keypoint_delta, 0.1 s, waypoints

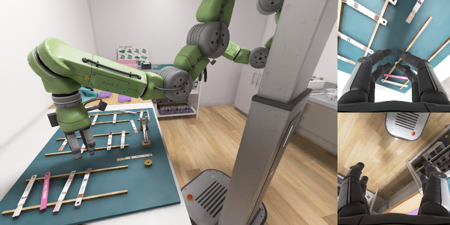R 183 234 912, 0 100 0, -55 0 -84, 126, tips 18 -74 147, 18 74 147, -18 74 147, -18 -74 147. L -245 301 350, 1 100 0, 66 0 -75, 9, tips 18 13 147, 18 -13 147, -18 -13 146, -18 13 146. Base. Camera 370, 1 44 90, 100 -2 0

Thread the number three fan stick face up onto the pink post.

R500500500 L485501485499500508497500492t500500500i500500500m500500500r500500500 B500500500
